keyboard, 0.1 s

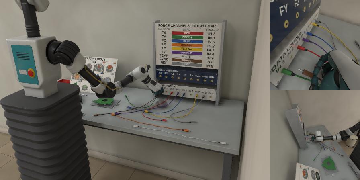R 131 665 1602, 12 91 39, 89 8 -45, 0, tips 17 37 106, 20 53 107, 6 45 63, -10 43 56, -22 42 51. Base. Camera 736, -2 36 93, 100 5 0

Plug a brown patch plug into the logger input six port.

> d1 f1 B -1 -22 0.0
